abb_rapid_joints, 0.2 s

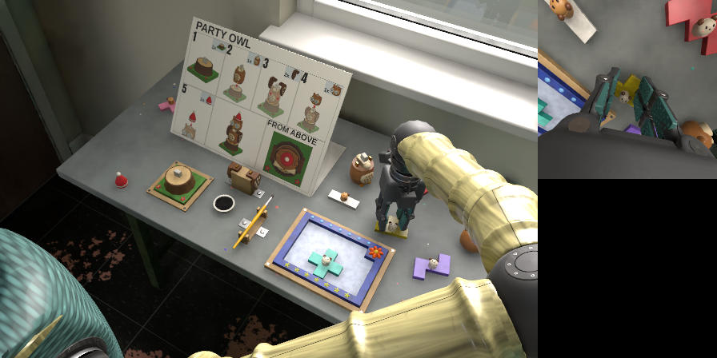R joints 135 47 29 105 -65 -62 2, 733 -368 810, 0 -1 -100, 55 -83 0, 34. Torso joints 472. Base. Camera 33 -471 1709, 56 33 -76, 51 -86 0
MoveAbsJ [135.2,46.7,29.4,104.6,-65.1,-61.8,2.0], vmax, fine, tool0;
g_MoveTo 33.9;
Set_torso [471.5];
Set_base [0.0,0.0,0.0];

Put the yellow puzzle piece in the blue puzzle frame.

MoveAbsJ [135.2,46.7,29.4,104.6,-65.0,-61.8,2.0], vmax, fine, tool0;
g_MoveTo 0.0;
